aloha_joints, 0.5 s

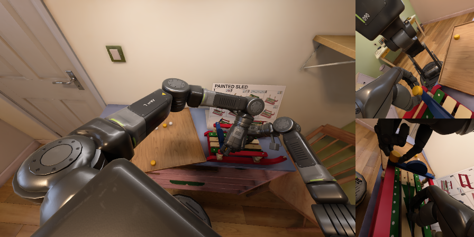R joints 54 16 -51 60 79 -75 -64, 528 -49 80, 1 1 -100, -1 100 1, 14, tips 16 33 125, 24 62 125, 6 63 125, -10 40 66, -22 39 59. L joints 81 8 -95 66 117 -97 -117, 396 10 146, -1 0 -100, 100 9 -1, 20, tips 15 -29 124, 24 -64 125, 7 -63 125, -10 -43 56, -22 -42 51. Torso joints 369. Base. Head 34 49. Camera 55 44 659, 54 37 -75, 57 -82 0
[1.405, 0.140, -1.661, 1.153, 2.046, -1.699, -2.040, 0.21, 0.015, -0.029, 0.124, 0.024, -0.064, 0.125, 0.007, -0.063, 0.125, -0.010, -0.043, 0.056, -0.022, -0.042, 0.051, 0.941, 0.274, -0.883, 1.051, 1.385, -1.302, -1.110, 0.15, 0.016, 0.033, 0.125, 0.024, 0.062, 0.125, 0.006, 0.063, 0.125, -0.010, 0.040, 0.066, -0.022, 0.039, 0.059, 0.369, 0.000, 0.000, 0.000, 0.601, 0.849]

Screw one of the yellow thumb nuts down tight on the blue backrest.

[1.400, 0.169, -1.649, 1.179, 2.050, -1.659, -1.971, 0.22, 0.015, -0.028, 0.124, 0.024, -0.065, 0.125, 0.006, -0.065, 0.125, -0.010, -0.043, 0.056, -0.021, -0.042, 0.051, 0.919, 0.271, -0.885, 1.018, 1.386, -1.285, -1.148, 0.32, 0.012, 0.017, 0.126, 0.024, 0.063, 0.125, 0.006, 0.063, 0.125, -0.010, 0.041, 0.066, -0.021, 0.039, 0.059, 0.368, 0.000, 0.000, 0.000, 0.599, 0.849]
